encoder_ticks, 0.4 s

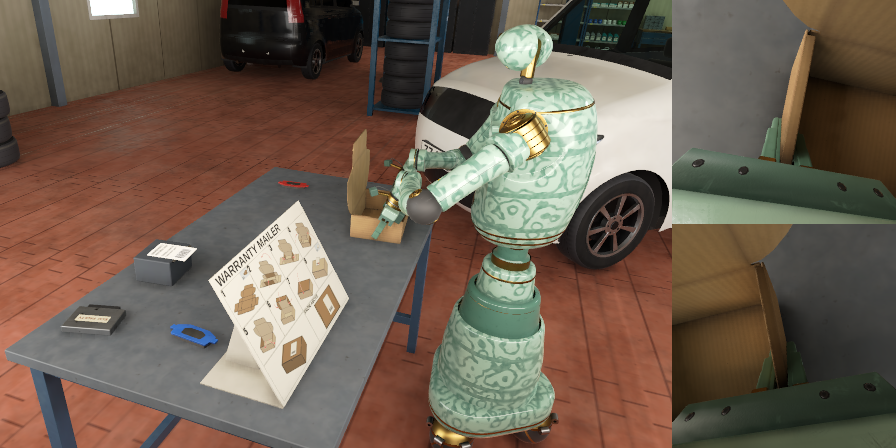R joints 30 30 -52 113 48 -104 87, 454 -149 830, 46 0 -89, 2 -100 1, 9. L joints 58 30 -88 109 58 -99 113, 446 101 824, 43 3 -90, 2 -100 -2, 9. Torso joints 352. Base. Camera 201 1614 1571, 22 -88 -43, -96 -26 4
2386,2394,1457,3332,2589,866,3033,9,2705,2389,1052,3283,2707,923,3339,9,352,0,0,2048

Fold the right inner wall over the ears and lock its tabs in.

2381,2379,1441,3302,2557,879,3033,7,2706,2382,1048,3283,2699,903,3351,6,351,0,0,2048
